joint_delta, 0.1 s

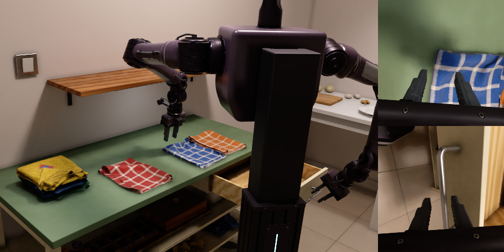R joints 21 73 -122 90 44 6 -32, 196 -360 717, 52 37 -77, 63 44 64, 32. L joints 84 33 -114 81 -58 -12 -6, 555 206 864, 19 8 -98, 57 -82 4, 44. Torso joints 812. Base. Camera -1062 485 1492, 92 -21 -33, -21 -98 4

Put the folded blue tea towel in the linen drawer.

R512549498555480499485500 L500500500499500501499500 B500500500
